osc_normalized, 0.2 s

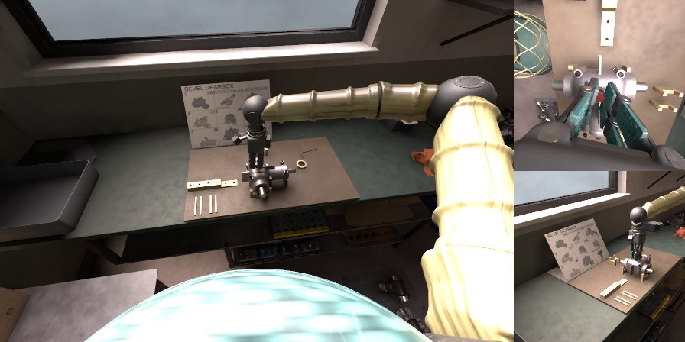R 687 -19 146, -1 0 -100, 99 -14 -1, 14. Base. Head -2 49. Camera 128 -3 736, 66 -2 -75, -3 -100 0

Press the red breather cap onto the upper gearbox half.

[-0.002, 0.000, -0.034, 0.000, 0.000, 0.000, 0.85, 0.000, 0.000, 0.000, 0.000, 0.000]
